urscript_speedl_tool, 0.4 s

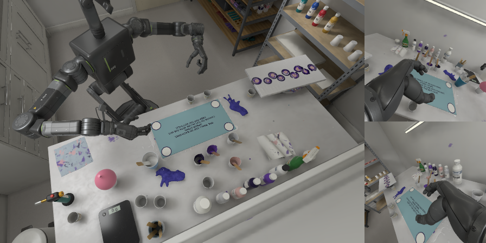R -190 771 399, 49 57 66, 80 0 -60, 64, tips 15 7 125, 24 86 126, 6 87 125, -10 40 66, -22 39 60. L 64 772 740, -49 58 -65, -80 0 60, 64, tips 15 -7 124, 24 -86 126, 6 -86 125, -10 -40 67, -22 -39 60. Base. Camera 1097, 0 89 46, 100 0 0

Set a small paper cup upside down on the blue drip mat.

speedl(in_tool([0.005, 0.006, 0.019, 0.00, 0.00, 0.00]), a=5) # right
rq_move(106) # right
set_thumb([0.000, 0.018, -0.001]) # right
set_index([0.000, -0.012, -0.002]) # right
set_middle([0.000, -0.013, -0.001]) # right
set_ring([0.000, 0.000, 0.000]) # right
set_little([0.000, 0.000, 0.000]) # right
speedl(in_tool([-0.168, -0.053, 0.032, 0.00, -0.46, 0.00]), a=5) # left
rq_move(84) # left
set_thumb([0.000, 0.000, 0.000]) # left
set_index([0.000, 0.000, 0.000]) # left
set_middle([0.000, 0.000, 0.000]) # left
set_ring([0.000, 0.000, 0.000]) # left
set_little([0.000, 0.000, 0.000]) # left
set_base([0.000, -0.001, 0.000])
